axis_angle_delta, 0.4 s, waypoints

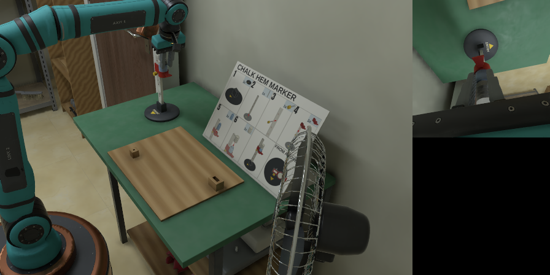R 663 77 1038, 0 28 -96, -100 -3 0, 20. Camera 75 -1102 1611, 45 69 -56, 84 -54 0

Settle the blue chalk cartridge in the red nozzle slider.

position: 0.0 0.5 0.0
